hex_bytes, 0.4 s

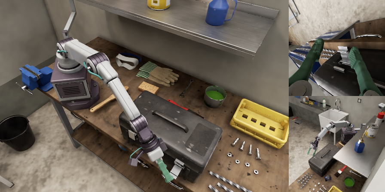R 76 711 298, 43 81 -40, -22 53 82, 56. Camera 1750, 0 73 69, 100 0 0

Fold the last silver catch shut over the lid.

80E86A9E889A79280970A
